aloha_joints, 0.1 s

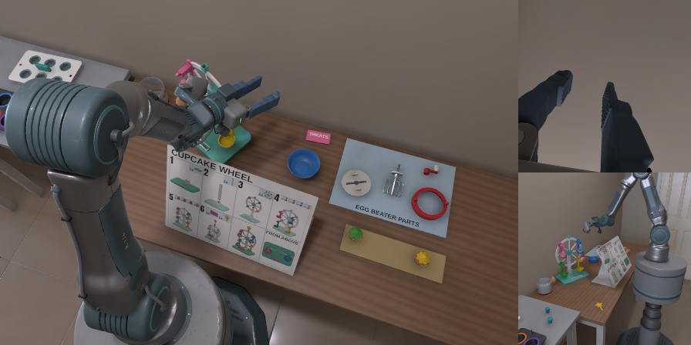R joints -9 17 137 38 -52 -14, 604 -34 382, 89 -36 -28, 38 92 5, 51. Torso joints 248. Base. Camera 41 -287 1161, 39 19 -90, 37 -93 -3
[-0.153, 0.289, 2.393, 0.670, -0.904, -0.238, 0.57, 0.248, 0.000, 0.000, 0.000]

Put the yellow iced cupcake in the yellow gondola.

[-0.023, 0.288, 2.389, 0.573, -0.903, -0.203, 0.57, 0.248, 0.000, 0.000, 0.000]
